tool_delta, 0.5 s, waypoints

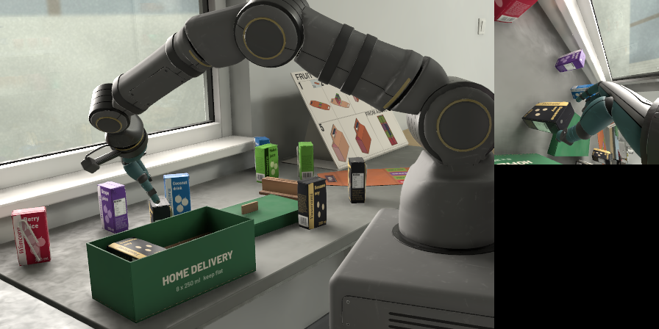R -191 289 1047, 40 91 14, -33 0 94, 43, tips 12 1 104, 12 77 105, 5 36 62. Base. Camera 408, -1 23 97, 100 4 0

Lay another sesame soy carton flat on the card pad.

R513500526502501503501t500500500i500500500m500500500 B500500500
